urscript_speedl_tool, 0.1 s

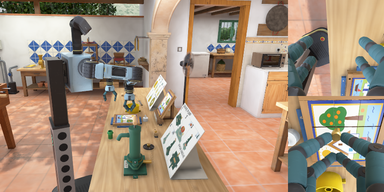R -108 594 1619, 0 100 -1, -100 0 -7, 10, tips 19 -13 131, 19 14 131, -19 6 130, -19 -6 130. L -301 595 1880, 0 100 0, 100 0 6, 69, tips 18 42 131, 19 -43 132, -19 -43 131, -19 42 131. Base. Camera 706, 0 29 96, 100 -1 0

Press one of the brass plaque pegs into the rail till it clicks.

speedl(in_tool([-0.176, 0.183, 0.004, 0.00, 0.00, 0.00]), a=5) # right
rq_move(255) # right
set_thumb([0.000, 0.000, 0.000]) # right
set_index([0.000, 0.000, 0.000]) # right
set_middle([0.000, 0.000, 0.000]) # right
set_ring([0.000, 0.000, 0.000]) # right
speedl(in_tool([0.000, 0.000, 0.000, 0.00, 0.00, 0.00]), a=5) # left
rq_move(97) # left
set_thumb([0.000, 0.000, 0.000]) # left
set_index([0.000, 0.000, 0.000]) # left
set_middle([0.000, 0.000, 0.000]) # left
set_ring([0.000, 0.000, 0.000]) # left
set_base([0.000, 0.000, 0.00])
